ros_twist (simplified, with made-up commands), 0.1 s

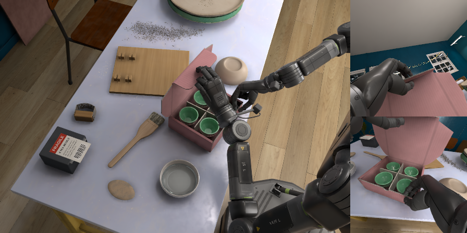R 387 -78 67, 0 49 -87, 100 0 0, 1, tips 15 40 124, 24 56 125, 6 56 125, -10 41 61, -21 40 55. L 517 1 241, 86 -43 -27, -29 0 -96, 14, tips 16 -36 124, 24 -64 126, 6 -65 127, -10 -41 58, -21 -40 53. Base. Camera 193 682 1114, 29 -47 -83, -82 -57 4

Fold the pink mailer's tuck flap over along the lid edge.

right_twist: {linear: {x: 0.000, y: 0.000, z: 0.000}, angular: {x: 0.00, y: 0.00, z: 0.00}}
right_gripper: {position: 0.000}
right_thumb: {thumb_x: 0.005, thumb_y: 0.010, thumb_z: -0.005}
right_index: {index_x: 0.000, index_y: 0.000, index_z: 0.000}
right_middle: {middle_x: 0.001, middle_y: -0.009, middle_z: -0.012}
right_ring: {ring_x: 0.001, ring_y: 0.000, ring_z: -0.012}
right_little: {little_x: 0.001, little_y: -0.001, little_z: -0.010}
left_twist: {linear: {x: 0.005, y: -0.003, z: 0.045}, angular: {x: 0.01, y: 0.34, z: 0.03}}
left_gripper: {position: 0.014}
left_thumb: {thumb_x: -0.004, thumb_y: 0.031, thumb_z: 0.005}
left_index: {index_x: 0.001, index_y: -0.015, index_z: 0.005}
left_middle: {middle_x: 0.001, middle_y: -0.008, middle_z: -0.011}
left_ring: {ring_x: 0.000, ring_y: 0.000, ring_z: 0.000}
left_little: {little_x: 0.000, little_y: 0.000, little_z: 0.000}
cmd_vel: {linear: {x: 0.000, y: 0.000}, angular: {z: 0.00}}
